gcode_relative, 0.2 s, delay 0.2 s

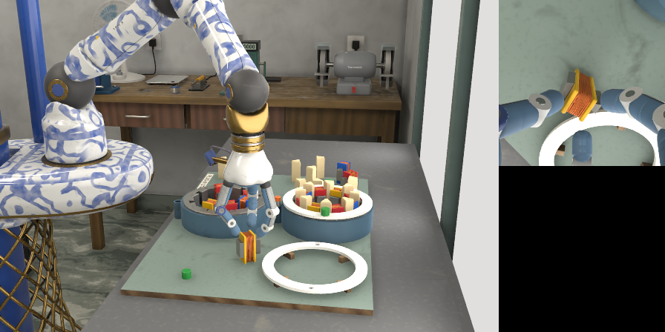R 452 -347 81, 0 0 -100, 94 33 0, 36, tips 0 -26 146, 23 13 146, -23 13 146. Base. Camera 421 -1359 528, 3 95 -31, 100 -4 -1

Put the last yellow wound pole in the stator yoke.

G91 G1 X0.0 Y-0.3 Z-1.2 A0.0 B0.0 C0.0 S36.0
